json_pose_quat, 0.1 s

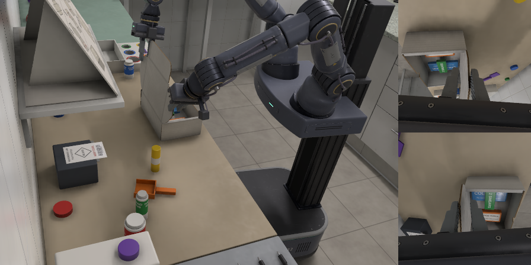R 646 -110 186, 14 29 -95, -97 -16 -19, 18. L 596 203 169, 25 -54 -80, 97 17 19, 19. Base. Camera 850 1195 826, -26 -76 -59, -96 25 11
{"right": {"position": [0.646, -0.110, 0.186], "rotation": [0.158, -0.761, 0.628, 0.038], "gripper": 0.018}, "left": {"position": [0.596, 0.203, 0.169], "rotation": [0.287, 0.633, 0.708, -0.122], "gripper": 0.019}, "base": [0.000, 0.000, 0.000]}

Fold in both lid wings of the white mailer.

{"right": {"rotation": [0.158, -0.761, 0.628, 0.036], "gripper": 0.010}, "left": {"position": [0.596, 0.202, 0.169], "rotation": [0.288, 0.633, 0.708, -0.122], "gripper": 0.011}}
